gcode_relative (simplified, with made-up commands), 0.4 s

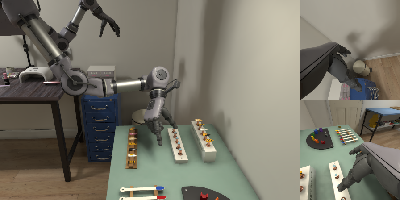R 436 -582 878, 27 -42 -86, -92 -38 -10, 70, tips 15 -11 123, 26 104 125, 5 43 74, -11 40 66, -27 38 59. L 523 215 1115, 0 0 -100, -100 0 0, 96, tips 15 12 123, 26 -105 124, 5 -106 125, -16 -106 122, -40 -102 103. Base. Camera 36 -1140 1331, 46 78 -42, 87 -50 2

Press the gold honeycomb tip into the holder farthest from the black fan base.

T1 G91 G1 X-9.9 Y11.9 Z2.1 A1.5 B2.2 C4.0 S60.9
T1 M100 (thumb) -0.1 8.0 1.4
T1 M100 (index) -1.1 -8.1 0.8
